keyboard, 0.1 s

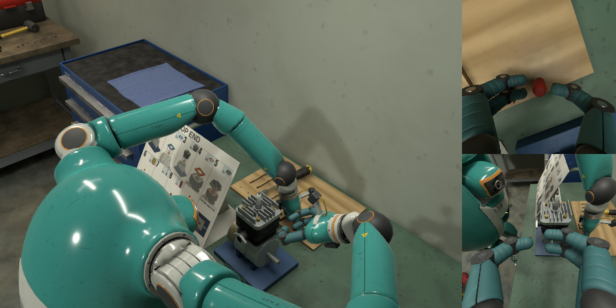R 134 729 696, -59 56 58, 71 1 70, 16, tips 0 -17 129, 12 16 130, -12 16 131. L 211 990 949, 25 97 8, 25 1 -97, 34, tips 0 26 130, 12 -25 131, -12 -25 130. Base. Camera 1017, 0 60 80, 100 0 0

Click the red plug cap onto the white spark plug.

L> f1
